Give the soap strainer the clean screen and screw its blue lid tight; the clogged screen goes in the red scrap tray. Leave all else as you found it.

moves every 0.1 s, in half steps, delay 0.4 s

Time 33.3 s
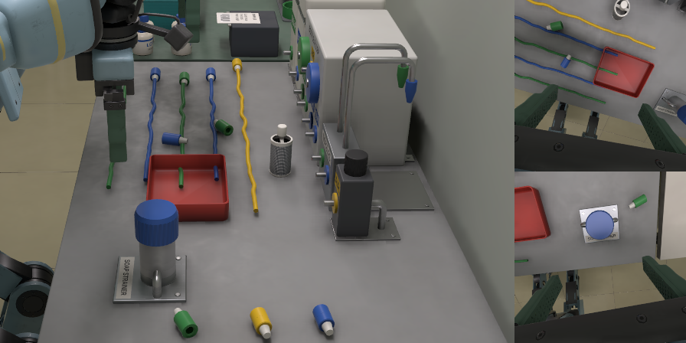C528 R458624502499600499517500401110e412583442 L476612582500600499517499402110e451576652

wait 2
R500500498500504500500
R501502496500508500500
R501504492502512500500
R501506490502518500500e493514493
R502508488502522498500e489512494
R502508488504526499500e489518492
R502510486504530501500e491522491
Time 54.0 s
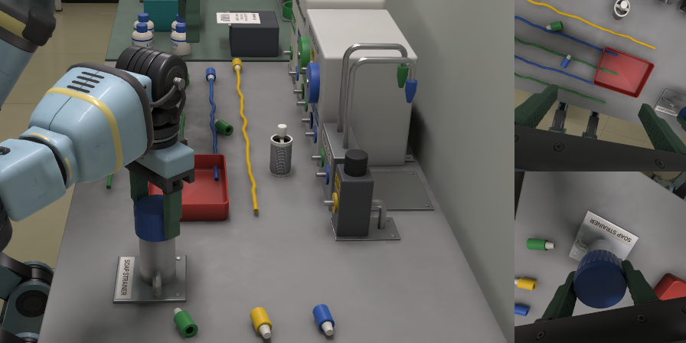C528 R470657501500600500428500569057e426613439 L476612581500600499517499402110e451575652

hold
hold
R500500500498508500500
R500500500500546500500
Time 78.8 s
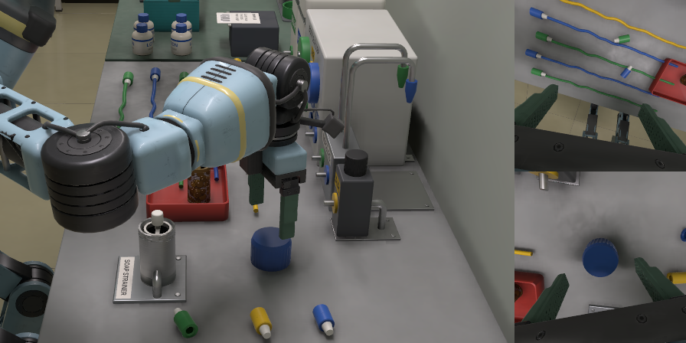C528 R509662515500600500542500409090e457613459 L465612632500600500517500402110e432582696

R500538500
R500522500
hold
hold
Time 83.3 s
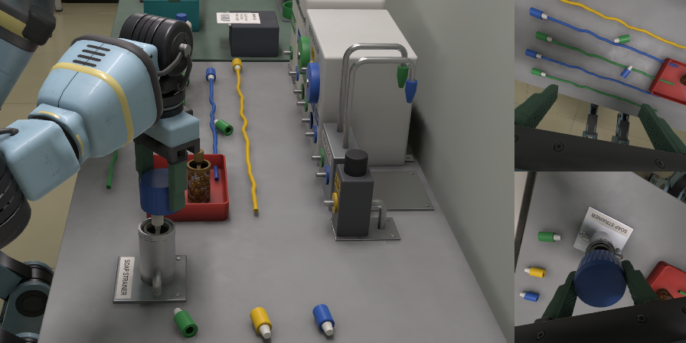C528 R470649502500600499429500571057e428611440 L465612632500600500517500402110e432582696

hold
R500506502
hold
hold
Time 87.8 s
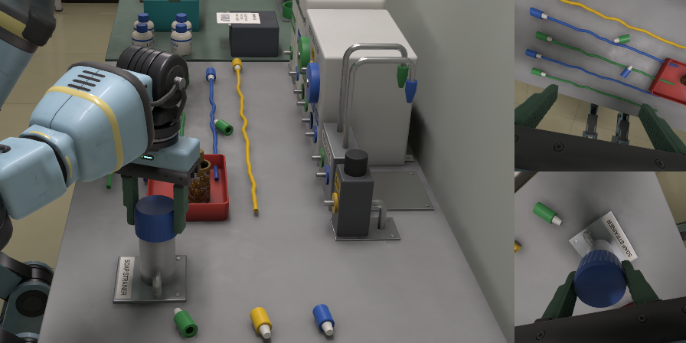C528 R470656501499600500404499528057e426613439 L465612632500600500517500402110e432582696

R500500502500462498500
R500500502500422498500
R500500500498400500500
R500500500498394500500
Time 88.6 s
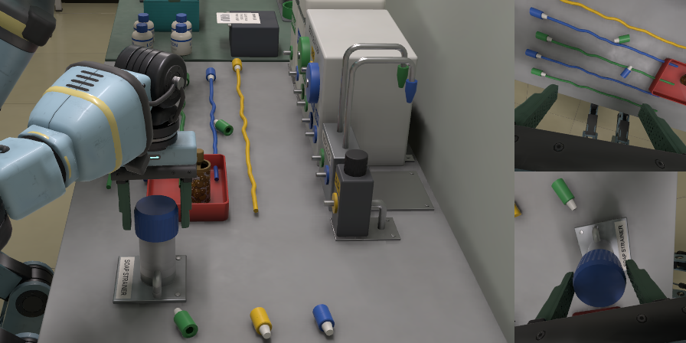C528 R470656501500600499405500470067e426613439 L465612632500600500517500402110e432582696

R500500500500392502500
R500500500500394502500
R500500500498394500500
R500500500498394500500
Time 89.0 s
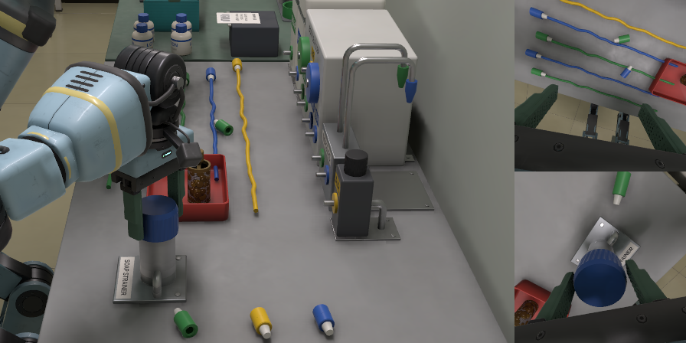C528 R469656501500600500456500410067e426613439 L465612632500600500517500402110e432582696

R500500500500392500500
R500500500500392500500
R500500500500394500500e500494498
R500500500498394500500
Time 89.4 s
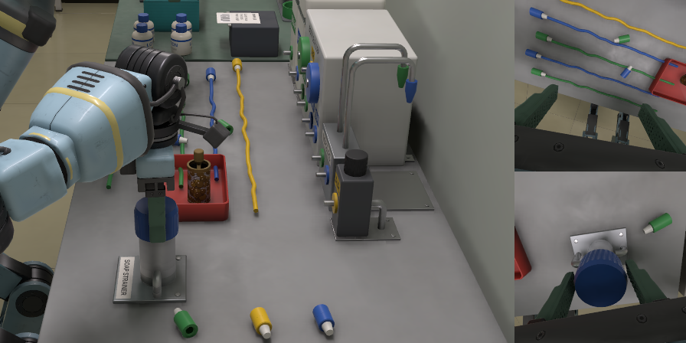C528 R469656501500600499534499406067e426614439 L465612632500600500517500402110e432582696

R500500500498394500500
R500502500500392500500
R500500500500392500500
R500500500498394500500
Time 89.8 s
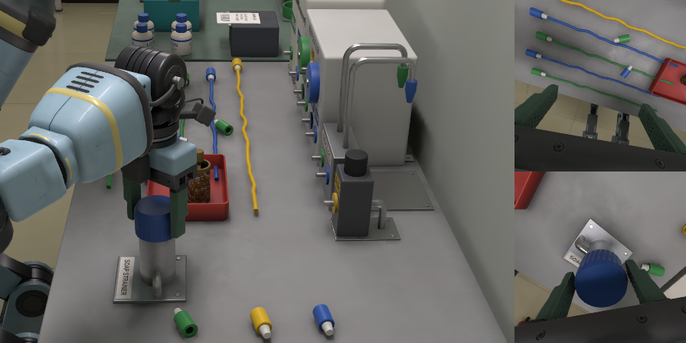C528 R470656502500600500592500460067e426613439 L465612632500600500517500402110e432582697

R500500500498394500500
R500500500500396500500
R500500500500428500500
R500500500500472500500
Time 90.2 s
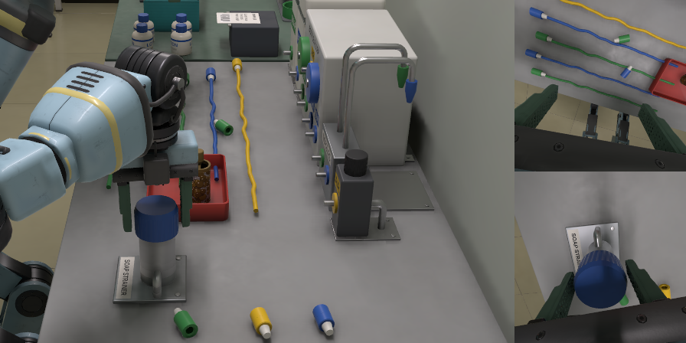C528 R470656501500600500592500539067e426613439 L465612632500600500517500402110e432582697

hold
R500500500500500500460
R500500500500500500460
R500500500500500500460
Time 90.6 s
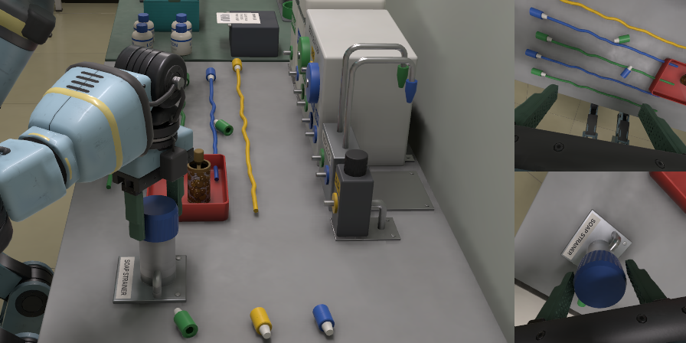C528 R470656502500600500553500585067e426613439 L465612632500600500517500402110e432582697

R500500500500500500490
R500500500500504500490
R500500500500536500490
R500500500500578500500
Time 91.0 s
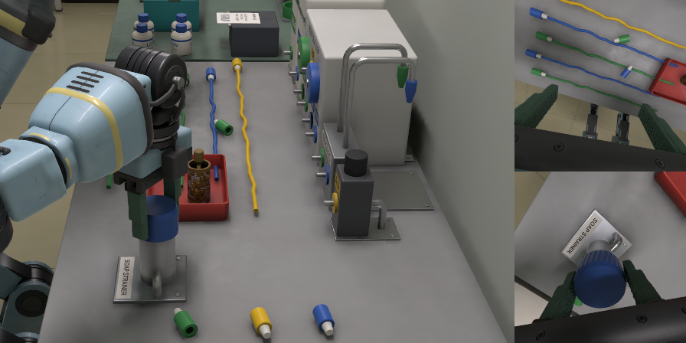C528 R469656501500600500552500585058e426613439 L465612632500600500517500402110e432582697

R500500500500602500500
R500500500502606500500
R500500500502606500500
R500500500500608498500e498492500 Le498500500
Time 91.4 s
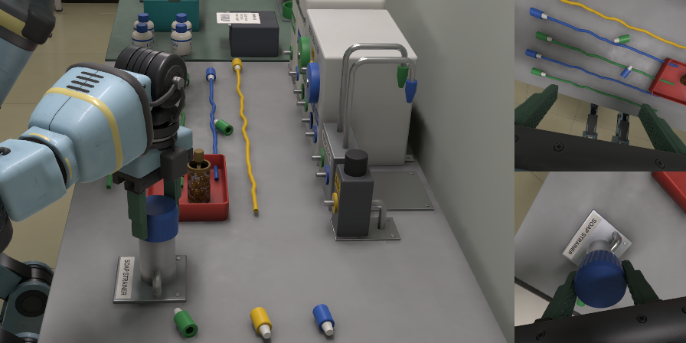C528 R469656501500600500567500574058e426614439 L465612632500600500517500402110e432582697

R500500500500608498500
R500500500500612498500
R498500500500610498500
R498500500500606498500
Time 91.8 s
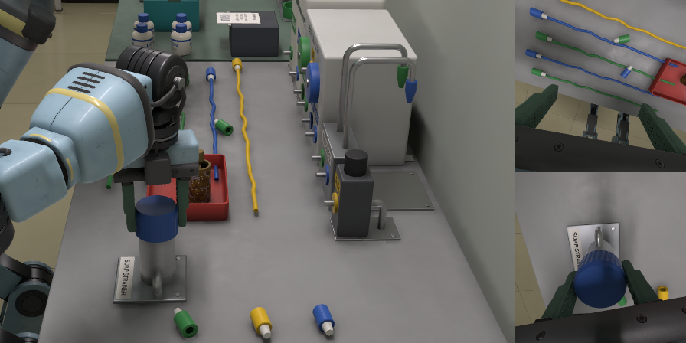C528 R470657501500600500600500504058e426613439 L465612632500600500517500402110e432582697

R498500500500606498500
R498500500500608498500
R498500502500608500500
R498500502500606500500
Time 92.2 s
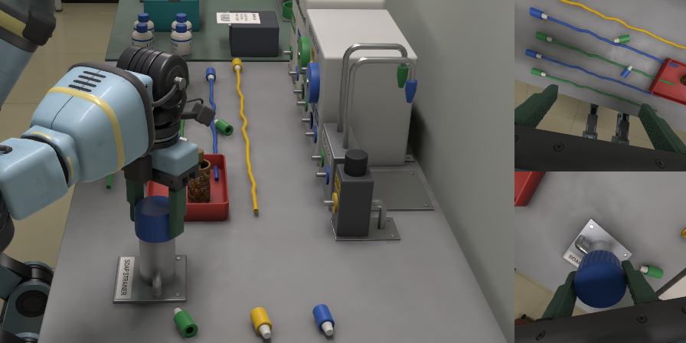C528 R470657501500600500571500430058e426613439 L465612632500600500517500402110e432582696

R498500502502606500500
R498500502502606500500
R498500502502606500500
R498500502502606500500
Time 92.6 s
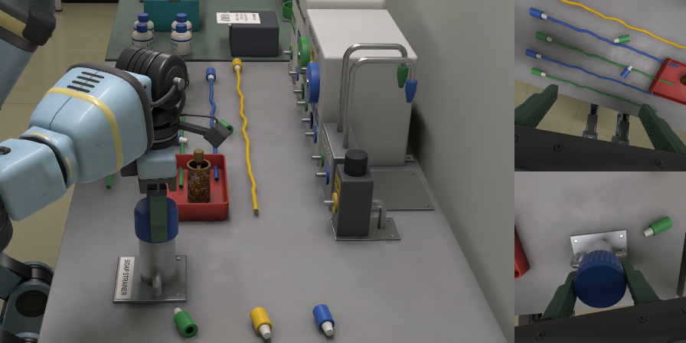C528 R470657501500600499498499400058e426613439 L465612632500600500517500402110e432582696

R498500502502608498500
R498500502502608498500
R499500504502606498500
R499500504502602498500
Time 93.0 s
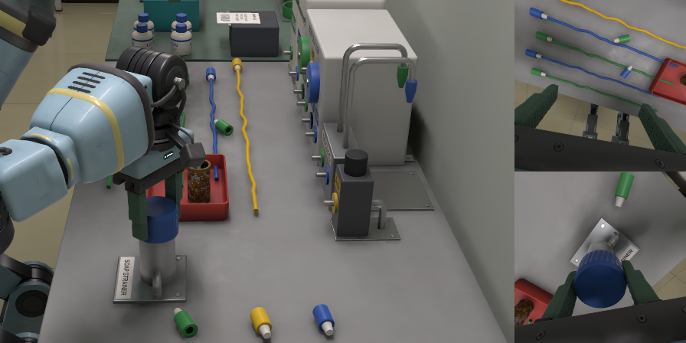C528 R470657501500600499427499431058e426614439 L465612632500600500517500402110e432582696

R499500504502570498500
R500500502503528496500
hold
R500500502500500498500
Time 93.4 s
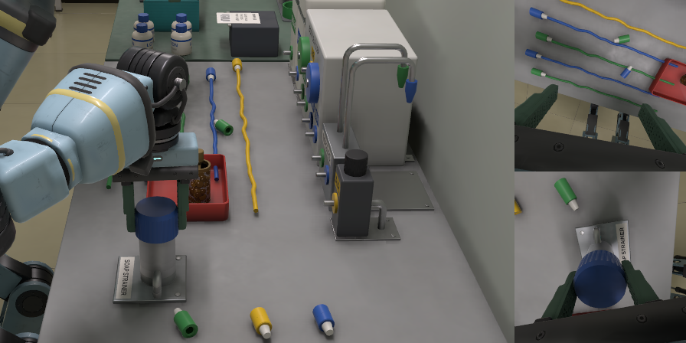C528 R470657501499600499400499505057e427614440 L465612632500600500517500402110e432582696

Re498492500 Le500500498
hold
hold
hold
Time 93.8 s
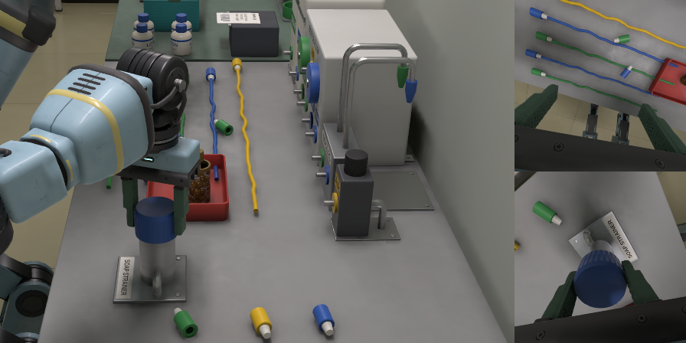C528 R470657501499600500404499527057e426614439 L465612632500600500517500402110e432582697

R500500502500498498510
hold
hold
hold
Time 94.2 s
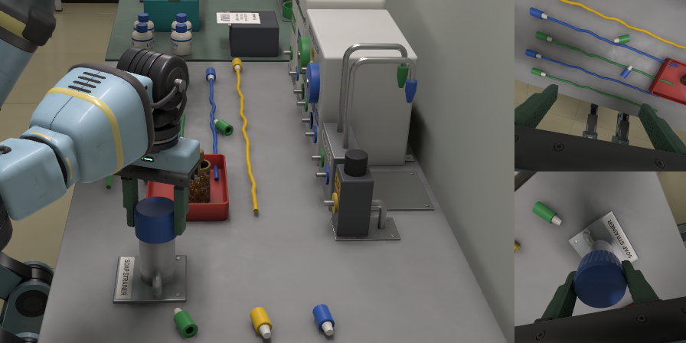C528 R470657501499600500404499527057e426613439 L465612632500600500517500402110e432582696

R500500500500496498500
R500500500500464500500
R500500500500422500500
R500500500498398500500
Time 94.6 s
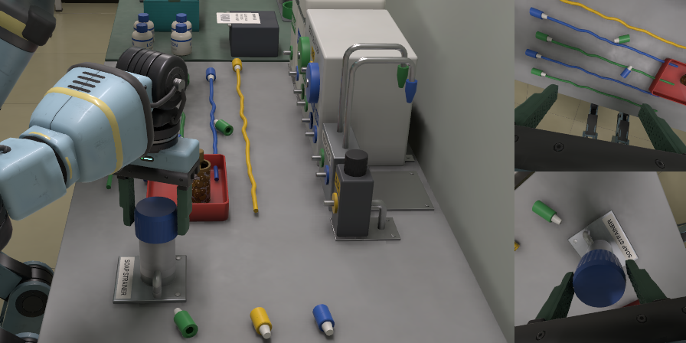C528 R469657501500600500404500527067e426613439 L465612632500600500517500402110e432582697

R500500500498394500500
R500500502500394500500
R500500500500394500500
R500500500498394500500
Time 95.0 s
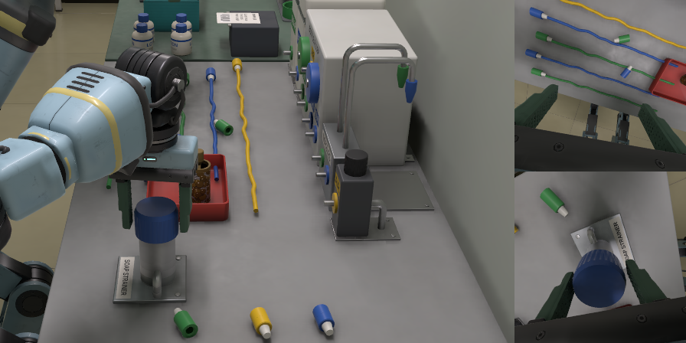C528 R469657501500600500401500488067e426613439 L465612632500600500517500402110e432582696

R500500500498392500500
R500500500498392502500
R500500500498394502500
R500500500500394500500
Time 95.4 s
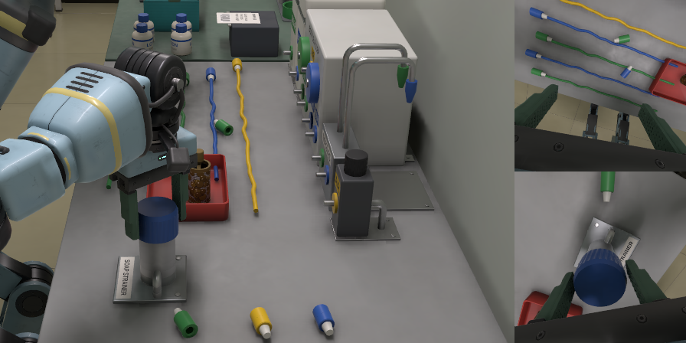C528 R469657501500600500439500421067e426613439 L465612632500600500517500402110e432582696

R500500500500394500500
R500500500500392500500
R500500500498394500500
R500500498498394500500e500494500
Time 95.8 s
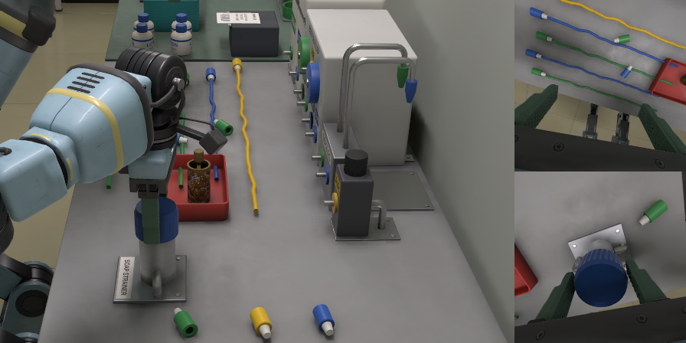C528 R470657502500600499516499401067e426613439 L465612632500600500517500402110e432582696

R500500500498394500500
R500500500500394500500
R500500500500392502500
R500500500498392500500
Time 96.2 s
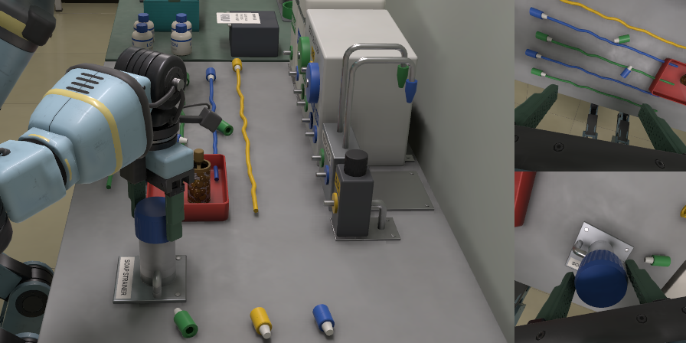C528 R469657502500600499582500443067e426613439 L465612632500600500517500402110e432581697

R500500500498392500500
R500500500500394500500
R500500500500398500500
R500500500500430500500
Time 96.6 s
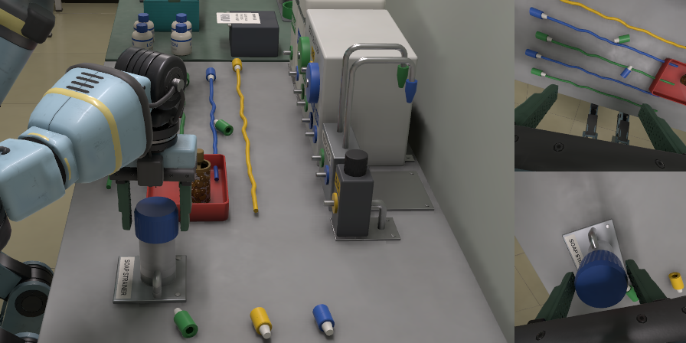C528 R469657501500600500598500520067e426613439 L465612632500600500517500402110e432581697

R500500500500472500500
hold
R500500500500500500460
R500500500500500500460
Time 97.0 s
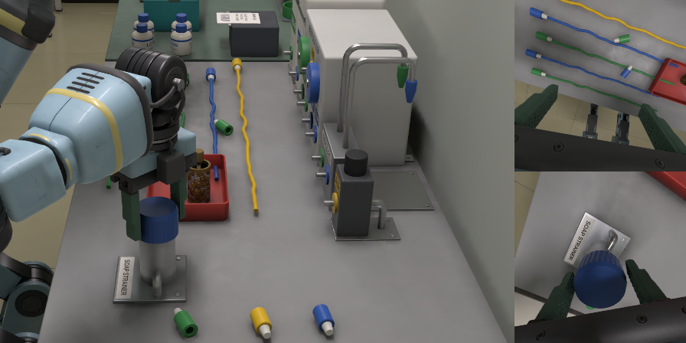C528 R469657502500600500557500582067e426613439 L465612632500600500517500402110e432581697

R500500500500500500460
R500500500500500500490
R500500500500504500490
R500500500500536500490
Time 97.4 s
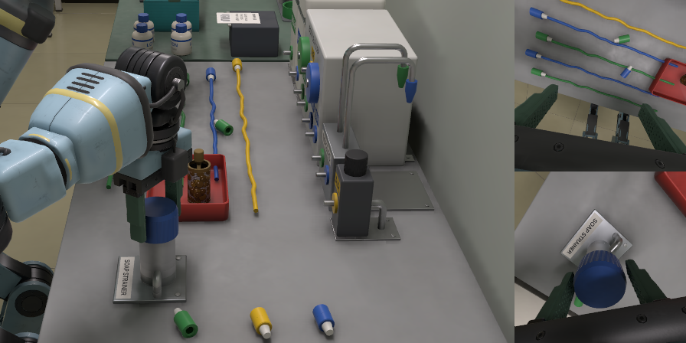C528 R469657501500600500552500585059e426613439 L465612632500600500517500402110e432581697

R500500500500578500500
R500500500500602500500
R500500500500606500500
R500500500500606500500
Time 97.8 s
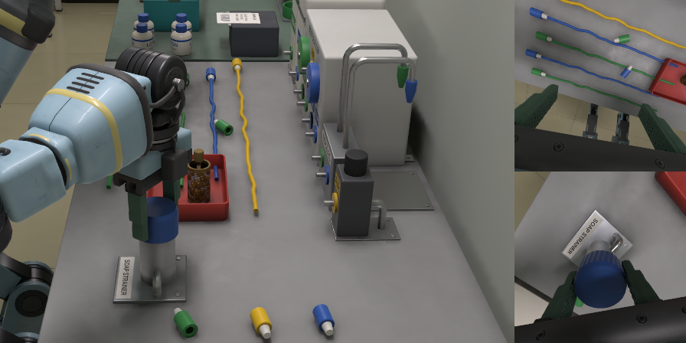C528 R469657501500600500556500583058e426613439 L465612632500600500517500402110e432581697

R500500500500606498500
R500500500502606498500e498496498
R500500500502608498500
R498500500500608498500
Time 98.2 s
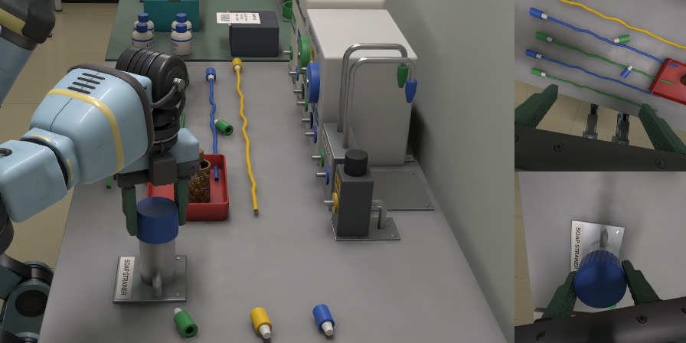C528 R470657502500600499597500523058e426614439 L465612632500600500517500402110e432581697

R498500500500606500500
R498500500500606500500
R498500500500608500500
R498500500500608500500e498492500 Le498500500
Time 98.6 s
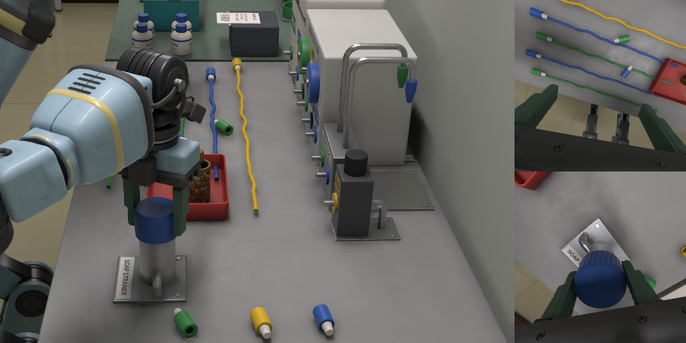C528 R470657502500600500584500446058e426614439 L465612632500600500517500402110e432581697

R498500502500606500500
R498500502502614500500
R498500502502610500500
R498500502502606498500
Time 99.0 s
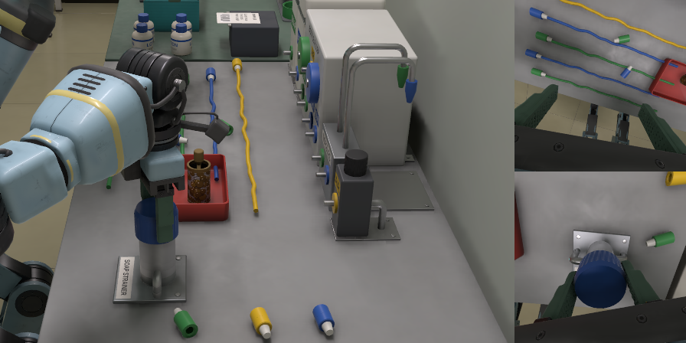C528 R470657501500600499520499402058e426613439 L465612632500600500517500402110e432581697

R498500502502606498500
R497500504502606498500
R497500504502606498500
R497500504502606498500
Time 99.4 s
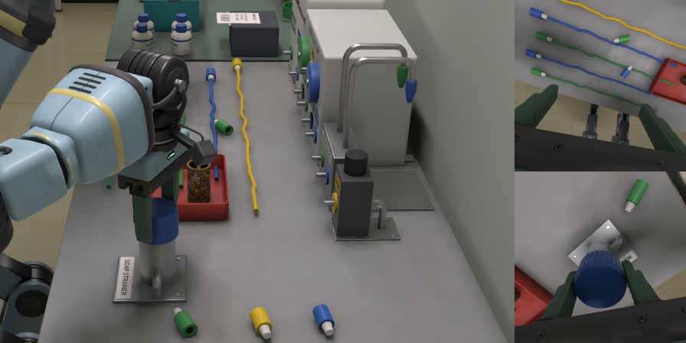C528 R470657501500600499442499418058e426613439 L465612632500600500517500402110e432581697

R499500504502604498500
R499500504503570496500
R499500504503528496500
hold
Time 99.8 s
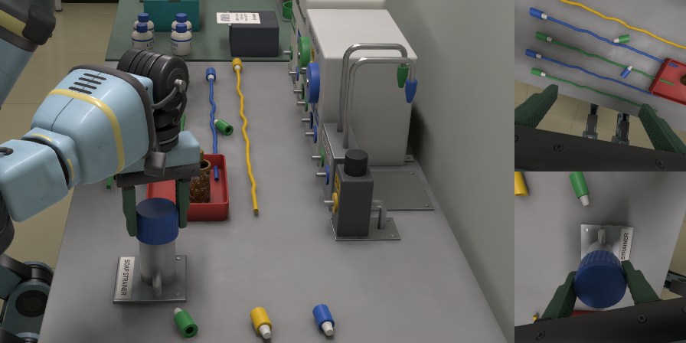C528 R470657501499600499401499485058e426613439 L465612632500600500517500402110e432581697

R499500504500500498500
hold
R500500500500500500500
hold
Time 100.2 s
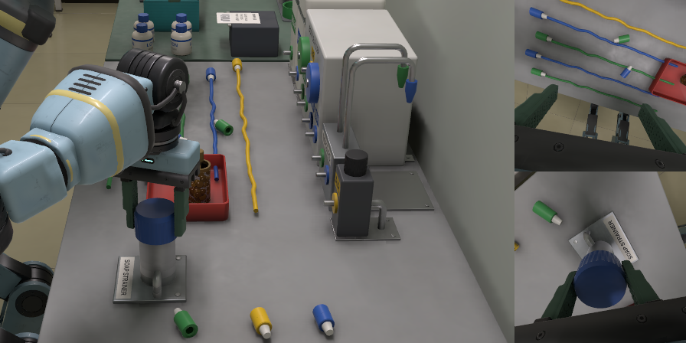C528 R469658501499600499404499527058e426613439 L465612632500600500517500402110e432581697

hold
hold
R500500502500500500510
hold
hold
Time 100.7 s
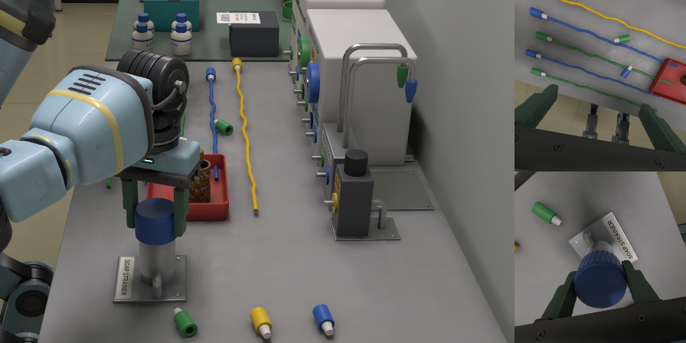C528 R470658501499600499404499527058e426613439 L465612632500600500517500402110e432581697

hold
R500500498500498500500
R500500500500470498500
R500500502500430498500
R500500502500404500500
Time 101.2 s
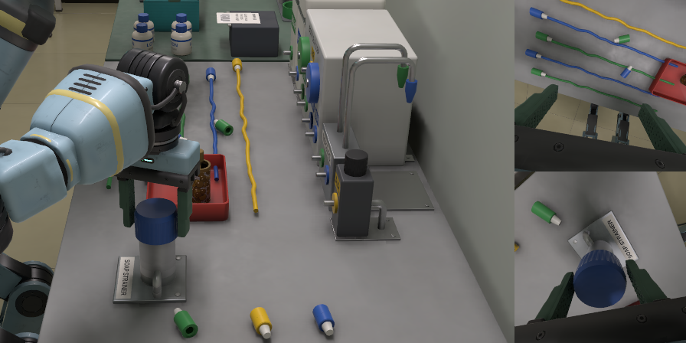C528 R469658501499600500404499527068e426613439 L465612632500600500517500402110e432581697

R500500500500396500500
R500500500498394500500
R500500500498394500500
R500500500500394500500
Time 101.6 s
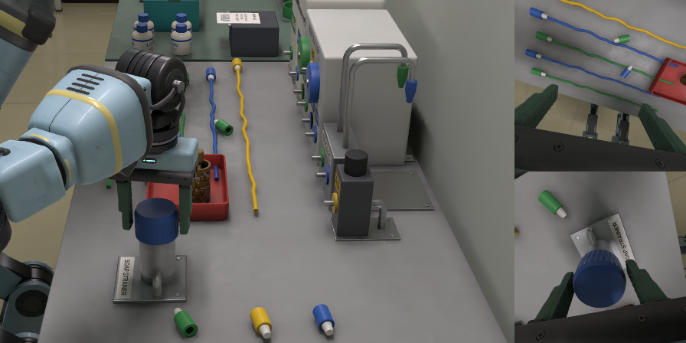C528 R469658501500600500400500493068e426613439 L465612632500600500517500402110e432581697

R500500500500396500500
R500500500498396500500
R500500500498396500500
R500500500500396500500
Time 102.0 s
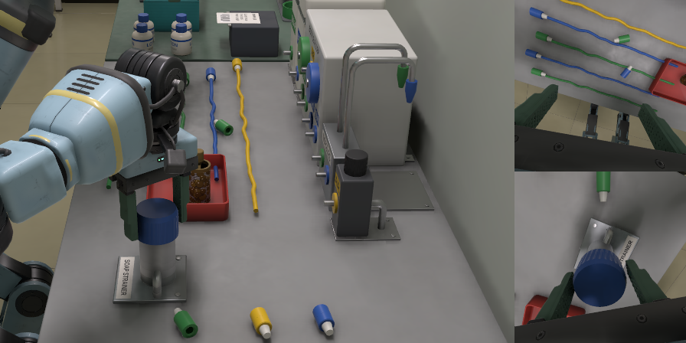C528 R469658502500600499436500423068e426614439 L465612632500600500517500402110e432581697

R500500500500396500500
R500500500498394500500
R500500500498394500500
R500500500498394500500
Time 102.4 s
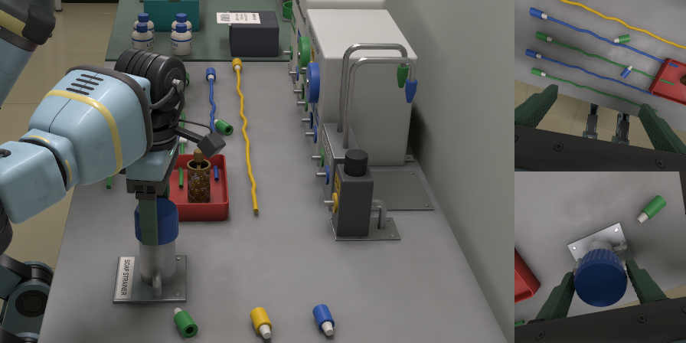C528 R469658502500600500509500400068e426614439 L465612632500600500517500402110e432581697

R500500500498394500500e502494500
R500500500498394502500
R502500500500396500500
R500502500500396500500
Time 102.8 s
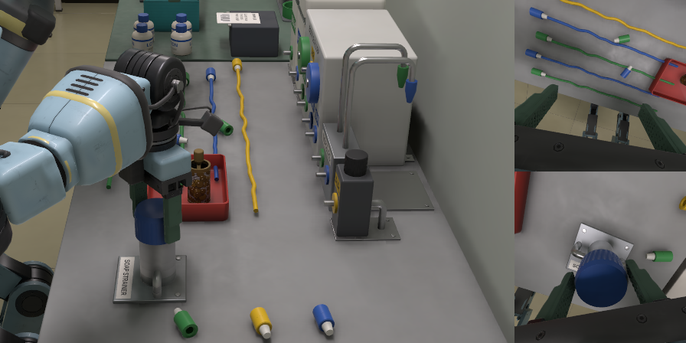C528 R469657502500600500577500437068e426614439 L465612632500600500517500402110e432581697

R500500500498396500500
R500498500498396500500
R500500500500396500500
R500500500500396500500
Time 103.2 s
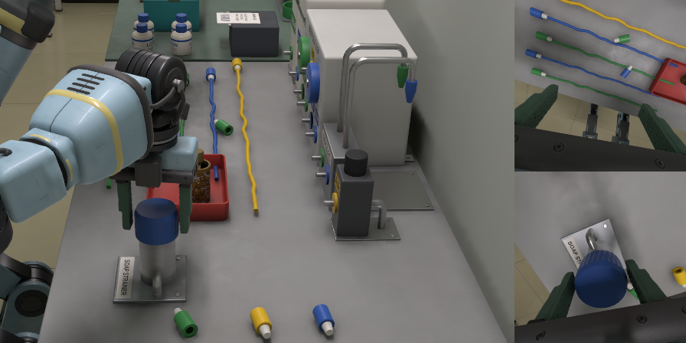C528 R470658502500600500599500511068e426614439 L465612632500600500517500402110e432581697

R500500500498394500500
R500500500498422500500
R500500500500466500500
R500500500500492500500
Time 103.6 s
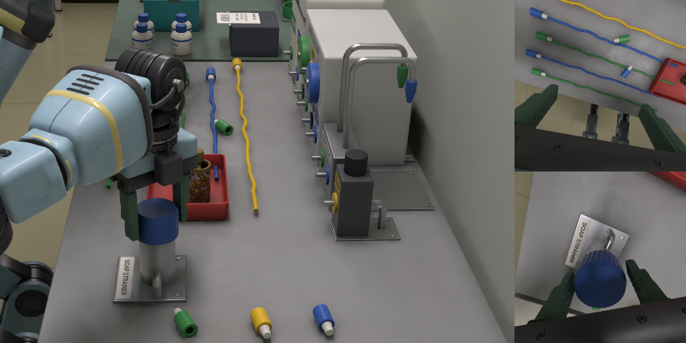C528 R469658502500600500562500578068e426614439 L465612632500600500517500402110e432581697

R500500500500500500460
R500500500500500500460
R500500500500500500460
R500500502500500500490
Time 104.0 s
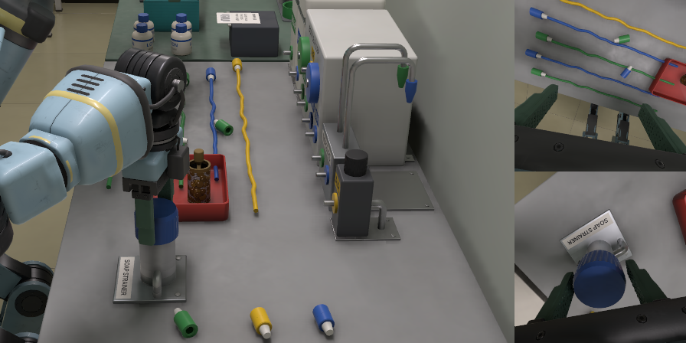C528 R470657502500600500522500598068e426614439 L465612632500600500517500402110e432581697

R500500502500502500490
R500500502502528500490
R500500502502568500500
R500500502502594500500
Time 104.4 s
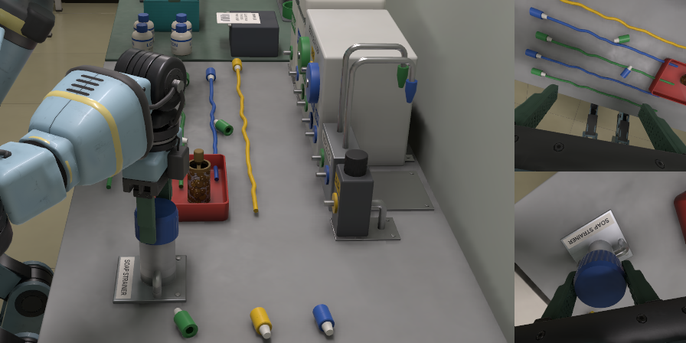C528 R469658501500600499522501598058e426614439 L465612632500600500517500402110e432581697

R500500502502602500500
R500500500502602498500
R500500500502602498500
R500500500502602498500e496492497 Le498500500
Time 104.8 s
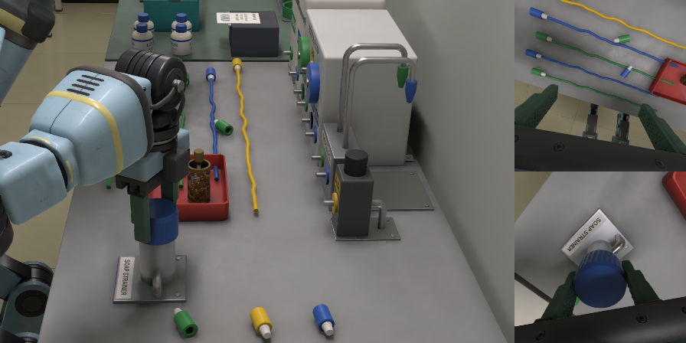C528 R469658501500600499560501580058e426614439 L465612632500600500517500402110e432581697

R500500500502604498500
R500500500502608498500
R500500500500604498500
R498500500500602498500
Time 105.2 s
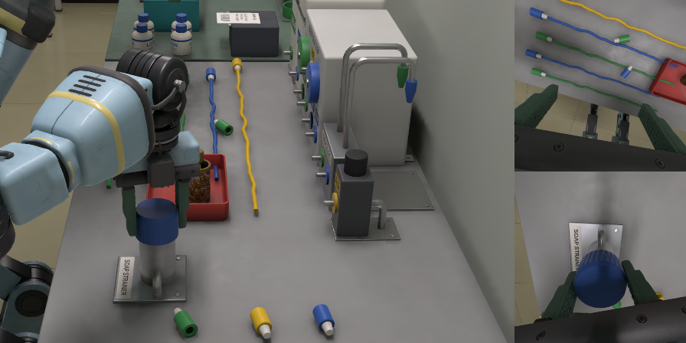C528 R470658501499600499599501517058e427614439 L465612632500600500517500402110e432581697

R498500500500604498500
R498498500500602500500
R498498500500602500500
R498498502500602500500
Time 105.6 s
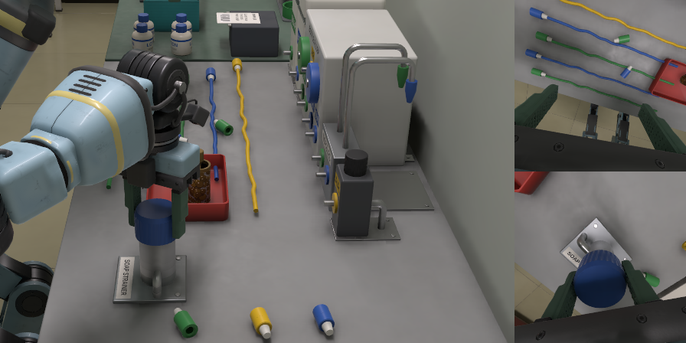C528 R470658501500600500581500441058e426614439 L465612632500600500517500402110e431581697

R498498502500602500500
R498498502500602500500
R498498502500602500500
R498498502502602500500
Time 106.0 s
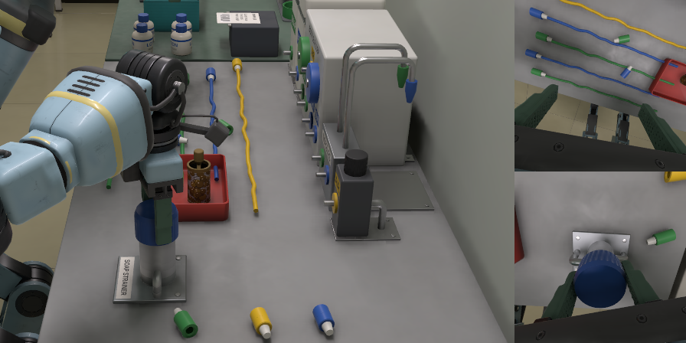C528 R470658501500600500517500401058e426614439 L465612632500600500517500402110e432581697

R498498502502602500500
R498498502502594500500e500494498
R498498502502584498500
R498498502502570498500
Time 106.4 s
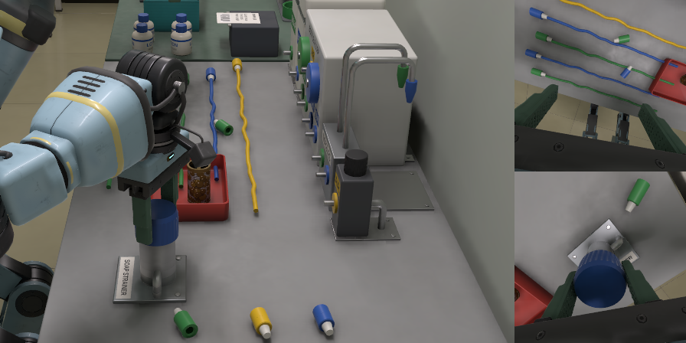C528 R470658501500600499443499418058e426614439 L465612632500600500517500402110e432581697

R500498502502556498500
R500498502502546498500
R500498500500538498500
R500498500500526500500
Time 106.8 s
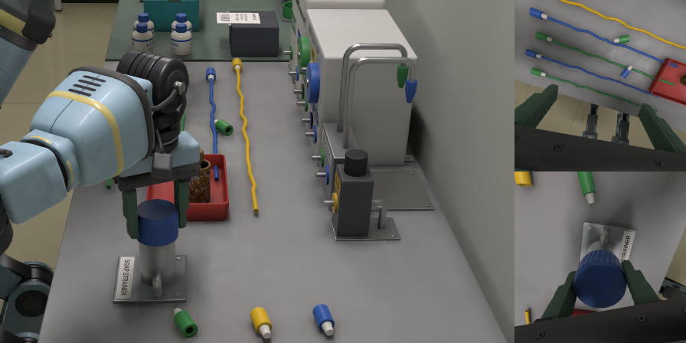C528 R470658501499600499406499467058e426614439 L465612632500600500517500402110e431581697

hold
hold
R500498500500504500500
R500498500500512500500
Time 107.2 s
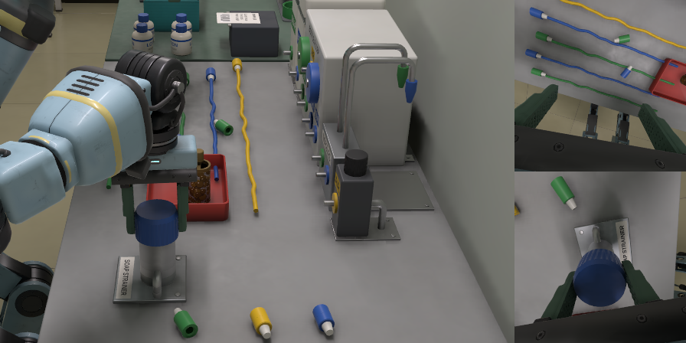C528 R470658502500600500400500492058e426614439 L465612632500600500517500402110e431581697

R500498500500520500500
R500498498500518500500
hold
hold
R499498496498508500517
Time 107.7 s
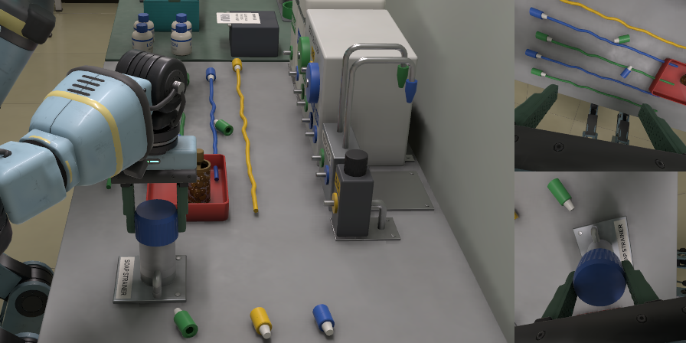C528 R470658502500600500400500496057e426614439 L465612632500600500517500402110e431581697

hold
R500500500
hold
R500496500500500500508
